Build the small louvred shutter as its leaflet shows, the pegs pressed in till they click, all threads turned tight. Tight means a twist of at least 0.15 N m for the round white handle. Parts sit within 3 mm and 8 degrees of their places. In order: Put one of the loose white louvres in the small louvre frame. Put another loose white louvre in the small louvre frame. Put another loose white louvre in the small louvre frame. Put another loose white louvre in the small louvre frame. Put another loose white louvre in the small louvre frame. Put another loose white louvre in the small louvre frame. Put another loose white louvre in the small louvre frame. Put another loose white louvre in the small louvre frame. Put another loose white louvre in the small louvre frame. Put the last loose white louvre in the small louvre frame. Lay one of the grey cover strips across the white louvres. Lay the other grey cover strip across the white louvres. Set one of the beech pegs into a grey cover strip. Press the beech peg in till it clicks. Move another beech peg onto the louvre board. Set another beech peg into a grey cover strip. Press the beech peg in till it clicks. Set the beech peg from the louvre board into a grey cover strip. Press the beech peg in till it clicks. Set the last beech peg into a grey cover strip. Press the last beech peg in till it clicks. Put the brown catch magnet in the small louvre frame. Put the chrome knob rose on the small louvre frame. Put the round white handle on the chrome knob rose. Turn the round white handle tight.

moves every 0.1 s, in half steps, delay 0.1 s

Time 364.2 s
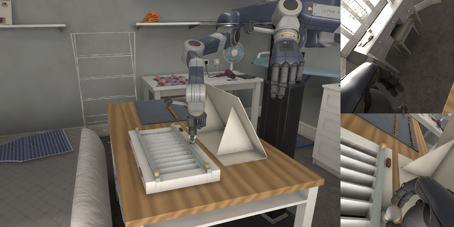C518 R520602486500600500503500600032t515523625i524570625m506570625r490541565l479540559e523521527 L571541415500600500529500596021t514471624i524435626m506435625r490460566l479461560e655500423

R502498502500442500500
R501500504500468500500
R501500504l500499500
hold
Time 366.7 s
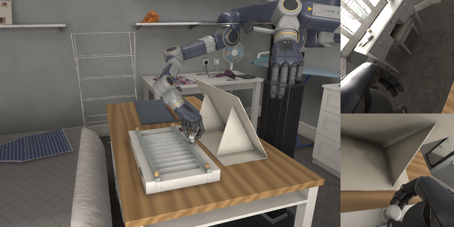C518 R520602486500600501591501458021t514528624i524565626m506564625r490541557l479540552e503531566 L571541415500600500529500596021t514471624i524435626m506435625r490460566l479461560e656500423

R503500504498582500500
R503498504498560500500
R503498504498532500500m500493498r500501499
hold
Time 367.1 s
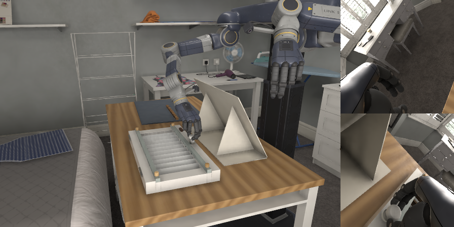C518 R520602486501600501550501413021t515528624i523565625m506564625r490542556l478541551e500525579 L571541415500600500529500596021t514471624i524435626m506435625r490460566l479461560e656500423

hold
Rt502513497i499493498m500495498
R505500503500492502500t501504499i500498499m500498499
R505500503500474502500t500499500i500501500m500501500
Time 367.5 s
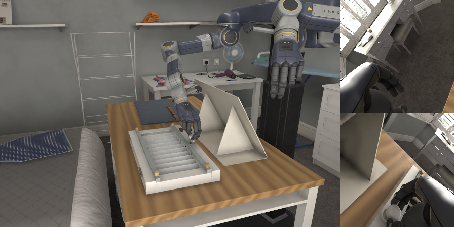C518 R520602486501600501546500411022t515528624i523565625m506564625r490543556l478541551e499524580 L571541415500600500529500596021t514471624i524435626m506435625r490460566l479461560e656500423

R503500504500452500500t500498500i500502500m500502500
R503500504500428498500t500497500i500503500m500503500
R500500502500410500500t500496500i500504500m500504500
R500498502500402500500t500497500
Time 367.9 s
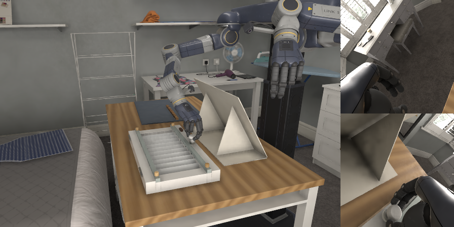C518 R520603486500600501574500433027t516526625i523568625m506567625r490543556l478541551e501529574 L571541415500600500529500596021t514471624i524435626m506435625r490460566l479461560e656500423

R502498502500400500500i500501500r500499502l500499501
R502498502500400500500l501498503
R500498502500400500500r500498506l501498505
R499498504500400500500r500499504
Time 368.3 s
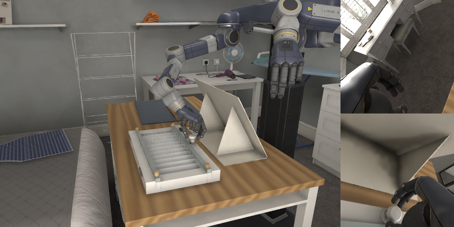C518 R521603486500600501600500502032t515523625i524570625m506570625r490542557l478540552e507529552 L571541415500600500529500596021t514471624i524435626m506435625r490460566l479461560e656500423

R501498504500402500500
R498498502500402502500t500501500r500500502l500500502
R498498502500400502500
R499498504500400502500r500500502l500500502
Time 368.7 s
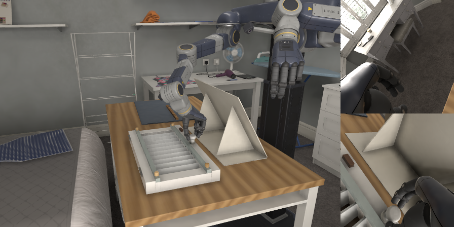C518 R521603486501600500572499570032t515523625i524570625m506570625r490541562l479539556e519526533 L571541415500600500529500596021t514471624i524435626m506435625r490460566l479461560e656500423

R499498504498400502500r500500502l500500502
R498498502498402502500
R498498502500406502500r500500502
R500500502500420500500
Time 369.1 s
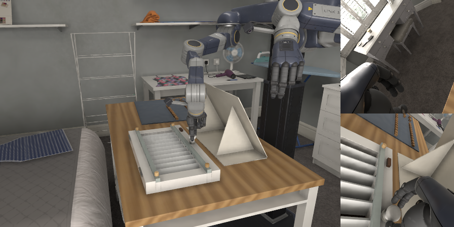C518 R520602486500600500503500600032t516524625i524570625m506570625r490540564l478539559e523522527 L571541415500600500529500596021t514471624i524435626m506435625r490460566l479461560e655500423

R501498504500440500500
R501498504500468500500
hold
hold
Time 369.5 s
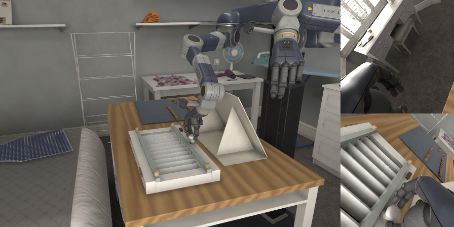C518 R520602486500600501458499591032t516524625i524570625m506570625r490540566l478539559e522517528 L571541415500600500529500596021t514471624i524435626m506435625r490460566l479461560e655500423

Rt499505500i500496500m500496500
R502498502500502500500i500495500m500495500
R502498502500504500500t500502500i500495500m500495500
R500500502500506500500t500500499i500495500m500495500
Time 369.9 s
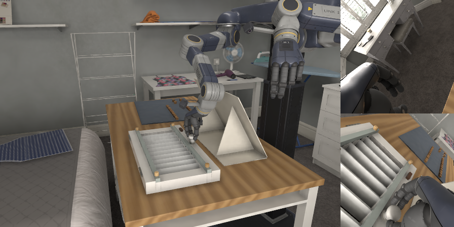C518 R520602486500600501459499591025t515526625i524566625m506566625r490540566l478539559e522517528 L571541415500600500529500596021t514471624i524435626m506435625r490460566l479461560e655500423

R500500502500518500500t500503500i500499500m500499500
R502500502500538500500t501510498i500498499m500498499r500500499
R502500502498566502500t502516496i499496498m500495497r500500497l501501498
R500500502500588502500t502517495i499493498m500492497
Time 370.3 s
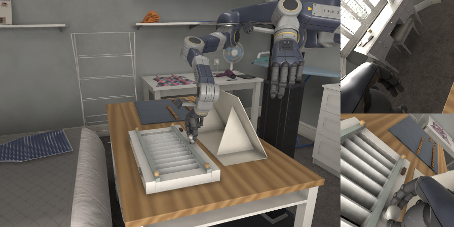C518 R520602486500600501480499598023t515527625i524565625m506565626r490540565l478539559e523519527 L571541415500600500529500596021t514471624i524435626m506435625r490460566l479461560e655500423

R501500504500598500500i499492498m500492497r500500497l501501497
R501498504498600500500r500500497
R501498504498598500500m500492497l500500498
R501500504500598500500i498492498r499500497l500500498
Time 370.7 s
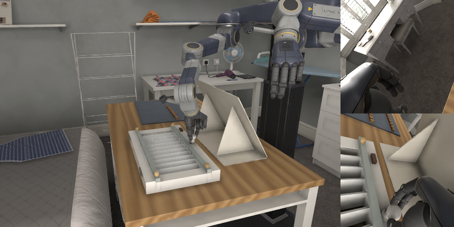C518 R520603486500600501552499585021t515529624i524565625m506565625r491541561l479540556e523525528 L571541415500600500529500596021t514471624i524435626m506435625r490460566l479461560e655500423

R501500504500600500500
R503500504500600502500t503515496r500501497l500501498
R503500504500600502500
R501500504498596500500t503516496r500501498l500501498
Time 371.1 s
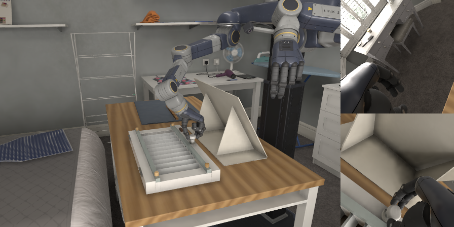C518 R520603486500600501597500525022t515528624i524565625m506564625r490541558l478541553e513528542 L571541415500600500529500596021t514471624i524435626m506435625r490460566l479461560e656500423

R501498504498580500500
R502498502500564500500
R502500502500558500500r500501499l500500499
R502500502498558500500
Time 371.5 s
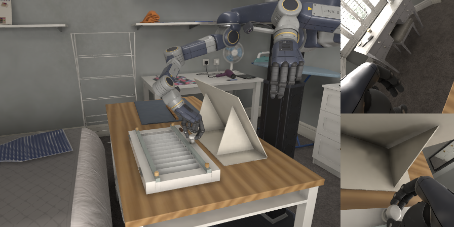C518 R520603486500600501594500467022t515528624i524565625m506564625r490542557l478542552e504530561 L571541415500600500529500596021t514471624i524435626m506435625r490460566l479461560e656500423

R502498502498556500500
R500498502500554500500
R500500502500552500500
R502500502500550500500
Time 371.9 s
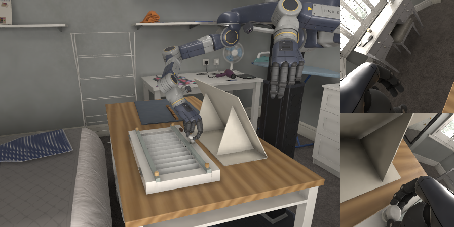C518 R520603486500600501569500428021t514528624i524564625m506564625r490542556l478542551e501530576 L571541415500600500529500596021t514471624i524435626m506435625r490460566l479461560e656500423

R500498502500546500500
R500498502498540500500
R500500502498524500500t506517495r499501500
R500500502500508500500
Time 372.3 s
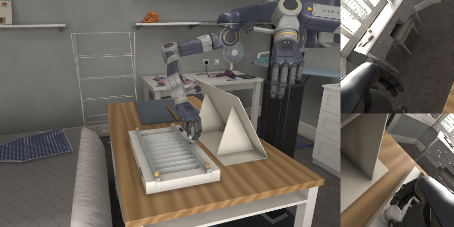C518 R520602486501600500547500412021t512528624i524564625m506564625r490542556l478542551e500526580 L571541415500600500529500596021t514471624i524435626m506435625r490460566l479461560e656500423

hold
Rt508517495
Rt506513497i499495499m500495498
R502502502500500500500t502504499i500498499m500498499
R505504503500494500500t499499500i500501500m500501500
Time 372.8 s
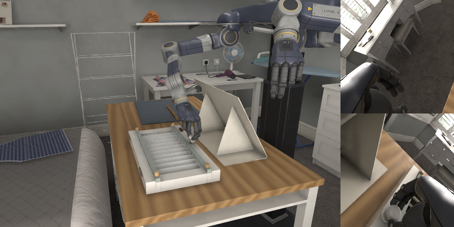C518 R520603486501600501546500411021t513528624i524564625m506564625r490543556l478542551e500526580 L571541415500600500529500596021t514471624i524435626m506435625r490460566l479461560e656500423

R505504503500474502500t500498500i500502500m500502500
R503502504500454500500t500497500i500504500m500503500
R503502504500440500500t500496500i500504500m500504500
R501500504500434500500
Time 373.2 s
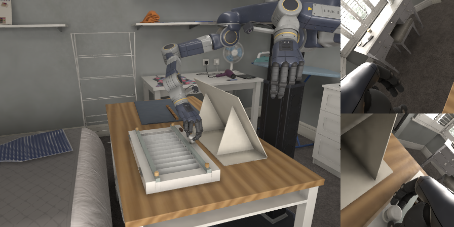C518 R521603486500600501562500422027t512525624i524567625m506567625r490543556l478542551e501529578 L571541415500600500529500596021t514471624i524435626m506435625r490460566l479461560e656500423

R501498504500432498500t501498500r500499501l500499501
R503498504500432500500t502500500i500501500r500500503
R502498502500444500500t502501500r500498506l501498505
R500498502500458500500t502501500r500499503l501499504
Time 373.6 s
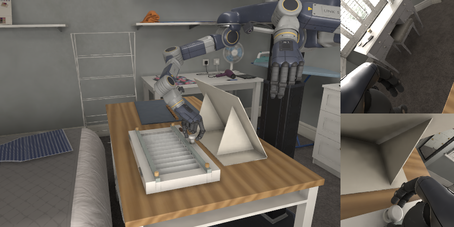C518 R521603486500600501593500463033t513522624i524570625m506570625r490542557l478541552e503531565 L571541415500600500529500596021t514471624i524435626m506435625r490460566l479461560e656500423

R499500504500478500500r501498504l501498504
Rr501498504l501500504
hold
Rr500500502l500500502
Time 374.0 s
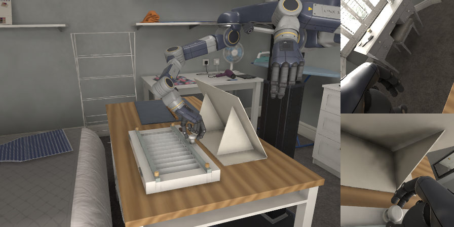C518 R520603486501600501598499481032t514523624i524570625m506570625r490540563l479539557e505530559 L571541415500600500529500596021t514471624i524435626m506435625r490460566l479461560e656500423

R502498502t500505500i500496500m500496500r499501502l500500501
Ri500495500m500495500
R501498504t500505500i500495500m500495500
Rt501500500i500495500m500495500
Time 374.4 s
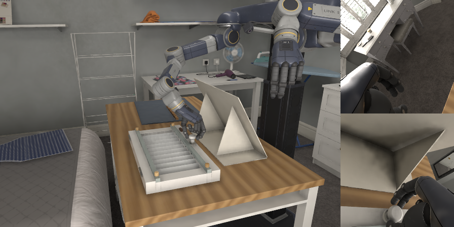C518 R521603486501600501598500481027t515525625i524567625m506567625r490540566l479539559e505530559 L571541415500600500529500596021t514471624i524435626m506435625r490460566l479461560e656500423

Ri500495500m500500499
R501500504500502502500t500502500i499499500m500499500
Rt501514497i499496499m500494498r500500499l500500499
R501500504500504500500t502523493i498492497m499489496r500500497l501500497
